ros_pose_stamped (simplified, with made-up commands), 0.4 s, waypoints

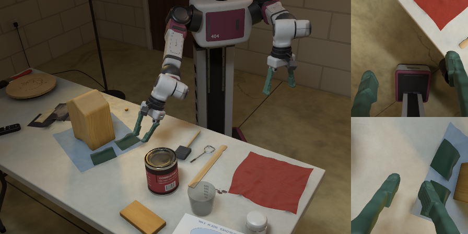R 576 -448 99, 17 -51 -84, -77 -61 21, 30. L 601 61 236, 9 0 -100, 30 -95 2, 100. Camera 1702 -458 908, -83 10 -55, 16 98 -6
right_pose: {position: {x: 0.5762, y: -0.4475, z: 0.0985}, orientation: {x: 0.876, y: -0.394, z: 0.191, w: 0.203}}
right_gripper: {position: 0.0300}
left_pose: {position: {x: 0.6014, y: 0.0610, z: 0.2362}, orientation: {x: 0.988, y: 0.150, z: 0.044, w: 0.006}}
left_gripper: {position: 0.1000}

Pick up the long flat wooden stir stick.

right_pose: {position: {x: 0.6035, y: -0.3520, z: 0.1175}, orientation: {x: 0.897, y: -0.382, z: 0.167, w: 0.145}}
right_gripper: {position: 0.0323}
left_pose: {position: {x: 0.6014, y: 0.0611, z: 0.2363}, orientation: {x: 0.988, y: 0.150, z: 0.044, w: 0.006}}
